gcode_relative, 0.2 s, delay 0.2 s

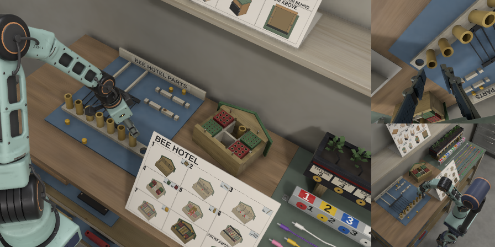R 495 27 125, 30 -16 -94, 47 88 0, 38. Base. Camera -168 -488 1201, 57 27 -78, 53 -84 9

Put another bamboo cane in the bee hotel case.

G4 P0
